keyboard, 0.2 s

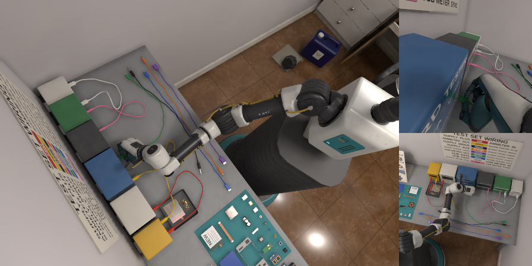R -126 1087 222, -34 91 -25, -59 0 81, 2, tips 16 34 106, 18 58 109, 7 45 63, -10 42 56, -22 41 51. Base. Camera 1118, 18 94 30, 98 -18 0

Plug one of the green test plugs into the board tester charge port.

> a2 w1 x2
